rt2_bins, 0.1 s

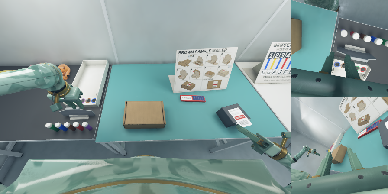R 272 -458 151, 69 72 0, 51 -49 -70, 40. L 368 337 200, 1 -1 -100, -3 100 -1, 28. Base. Head 0 55. Camera 98 2 668, 57 0 -82, 0 -100 0

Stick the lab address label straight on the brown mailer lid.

0 128 128 128 128 128 128 162 128 128 128 128 128 128 191 128 118 128 128 128
